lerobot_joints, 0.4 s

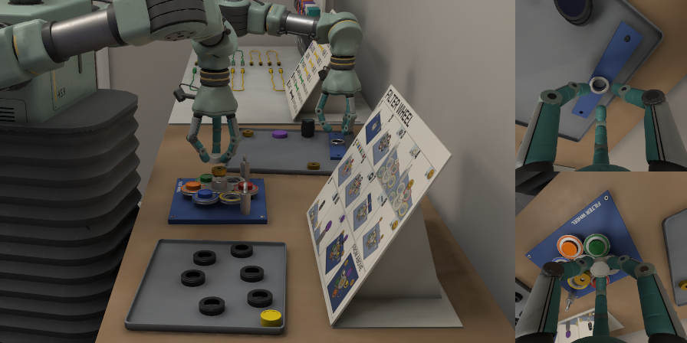R joints 109 4 -109 106 -99 81 -146, 394 51 89, 0 0 -100, 77 63 0, 25, tips 0 -21 146, 16 9 146, -18 11 147. L joints 93 40 -103 49 -112 100 44, 622 423 57, 0 0 -100, 40 92 0, 37, tips 0 27 147, 23 -13 146, -22 -13 146. Torso joints 338. Base. Camera 753 -1381 573, -17 93 -33, 98 19 1
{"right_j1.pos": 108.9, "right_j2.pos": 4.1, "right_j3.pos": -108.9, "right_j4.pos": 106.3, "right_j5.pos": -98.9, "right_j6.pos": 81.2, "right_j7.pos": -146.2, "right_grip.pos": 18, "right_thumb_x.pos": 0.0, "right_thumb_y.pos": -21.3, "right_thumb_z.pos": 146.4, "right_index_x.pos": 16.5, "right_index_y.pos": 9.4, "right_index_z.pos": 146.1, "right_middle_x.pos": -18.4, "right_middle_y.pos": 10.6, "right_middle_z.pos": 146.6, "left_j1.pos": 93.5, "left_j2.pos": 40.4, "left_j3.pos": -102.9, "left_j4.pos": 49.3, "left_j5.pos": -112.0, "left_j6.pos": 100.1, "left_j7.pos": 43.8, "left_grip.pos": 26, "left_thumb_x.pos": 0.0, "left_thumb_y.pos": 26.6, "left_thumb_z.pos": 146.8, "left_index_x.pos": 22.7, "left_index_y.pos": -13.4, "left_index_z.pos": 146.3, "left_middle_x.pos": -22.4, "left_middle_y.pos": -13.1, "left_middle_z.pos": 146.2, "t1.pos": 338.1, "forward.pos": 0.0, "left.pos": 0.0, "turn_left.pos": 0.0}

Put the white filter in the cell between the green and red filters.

{"right_j1.pos": 106.5, "right_j2.pos": 2.2, "right_j3.pos": -110.8, "right_j4.pos": 98.6, "right_j5.pos": -98.8, "right_j6.pos": 80.5, "right_j7.pos": -152.3, "right_grip.pos": 7, "right_thumb_x.pos": 0.0, "right_thumb_y.pos": -14.3, "right_thumb_z.pos": 144.0, "right_index_x.pos": 9.4, "right_index_y.pos": 4.4, "right_index_z.pos": 143.1, "right_middle_x.pos": -9.4, "right_middle_y.pos": 4.4, "right_middle_z.pos": 142.6, "left_j1.pos": 93.5, "left_j2.pos": 40.5, "left_j3.pos": -102.9, "left_j4.pos": 49.5, "left_j5.pos": -112.0, "left_j6.pos": 100.1, "left_j7.pos": 43.9, "left_grip.pos": 26, "left_thumb_x.pos": 0.0, "left_thumb_y.pos": 26.8, "left_thumb_z.pos": 146.9, "left_index_x.pos": 22.3, "left_index_y.pos": -13.5, "left_index_z.pos": 146.4, "left_middle_x.pos": -22.1, "left_middle_y.pos": -13.2, "left_middle_z.pos": 146.1, "t1.pos": 338.1, "forward.pos": 0.2, "left.pos": 0.0, "turn_left.pos": 0.0}
